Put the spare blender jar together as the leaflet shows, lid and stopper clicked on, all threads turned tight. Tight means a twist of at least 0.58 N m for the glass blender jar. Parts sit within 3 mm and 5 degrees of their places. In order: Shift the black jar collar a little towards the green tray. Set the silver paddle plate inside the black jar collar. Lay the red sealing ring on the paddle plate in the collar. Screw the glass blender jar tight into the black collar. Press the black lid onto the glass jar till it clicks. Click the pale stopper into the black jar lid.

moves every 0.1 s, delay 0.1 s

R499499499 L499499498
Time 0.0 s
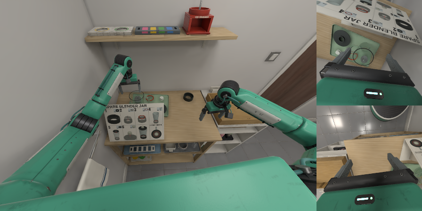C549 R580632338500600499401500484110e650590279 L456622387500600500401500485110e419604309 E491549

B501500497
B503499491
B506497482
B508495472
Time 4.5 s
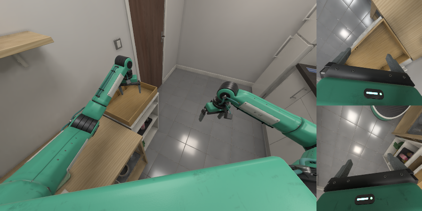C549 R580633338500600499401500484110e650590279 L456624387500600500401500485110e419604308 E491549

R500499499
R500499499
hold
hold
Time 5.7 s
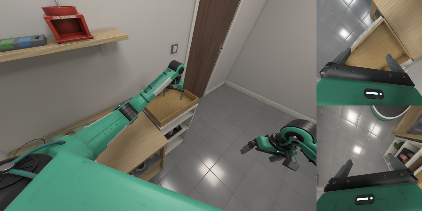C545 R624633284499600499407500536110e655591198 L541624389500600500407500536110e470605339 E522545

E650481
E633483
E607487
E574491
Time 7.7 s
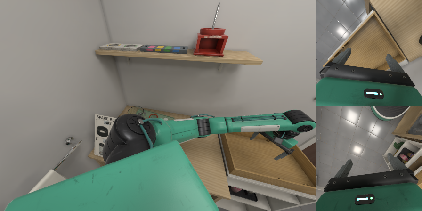C539 R626636177499600500463500593110e585594095 L643635326501600501459499591110e553606341 E568539

L472529563500494500500e466491541
L466529567500493500500e463490540
L461529569500491500500e460487539
L457527568499490500500e459486536
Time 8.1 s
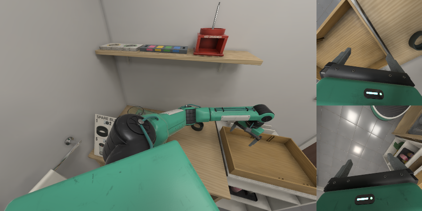C539 R626636177499600500463500593110e585594095 L632648352500600502450499587110e539603358 E568539

L453524566499490500500e458484533
L451521562499490500500e459484528
L451519557500489500500e460486523
L453515550500489500500e465486519
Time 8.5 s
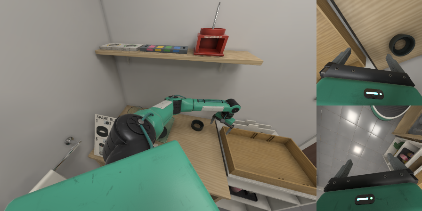C539 R627636177499600500463500593110e585594095 L614659380500600501438499579110e520597372 E568539

L457512543499491500500e470487515
L463508535499492500500e475488511
L470506526500494500500e481491508
L480503517501496500500e488493505
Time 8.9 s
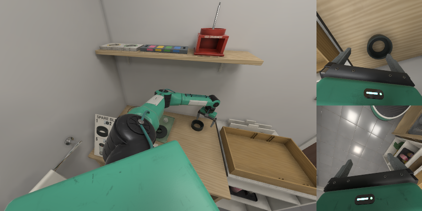C539 R627636177499600500463500593110e585594095 L596665398500600500428500569110e506591379 E568539

L489500509e495498502
L496499503500499500500
hold
hold
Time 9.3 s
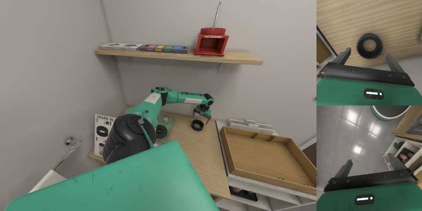C539 R627636177499600500463500593110e586594095 L590666404500600500425500566110e502589381 E568539

hold
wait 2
L499498498
hold
L499498499
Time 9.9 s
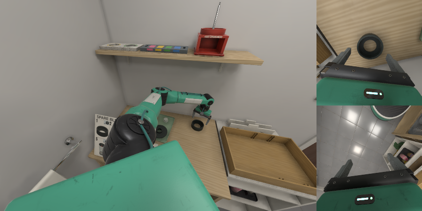C539 R627636177499600500463500593110e585594095 L590665403500600500425500566110e502589381 E568539

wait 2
L499499499500500500460
L499499499500500500460
L499499499500500500460
L499499500500500500472
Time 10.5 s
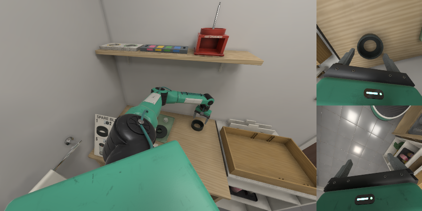C539 R627636177499600500463500593110e585594095 L590665403500600500425500566078e502589381 E568539

hold
hold
hold
L499506500
L498516502
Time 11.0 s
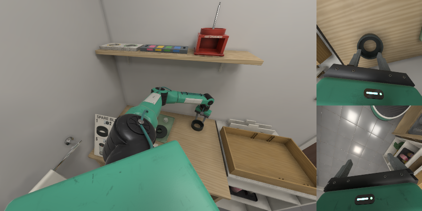C539 R627636177499600500463500593110e585594095 L590665403500600500425500566050e502589381 E568539

L498524502
L498526502
L498522501
L499516500
